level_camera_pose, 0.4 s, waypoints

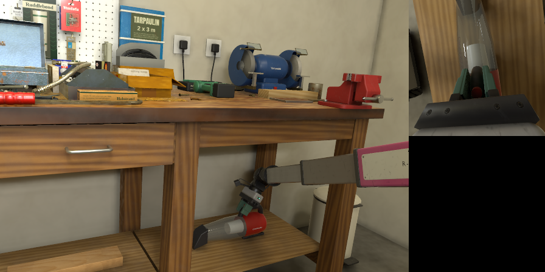R 222 640 1431, -47 84 -26, -47 1 88, 25. Camera 1016, 2 21 98, 100 -7 0
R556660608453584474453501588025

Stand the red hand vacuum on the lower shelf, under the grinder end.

R556660608453584474453501588080
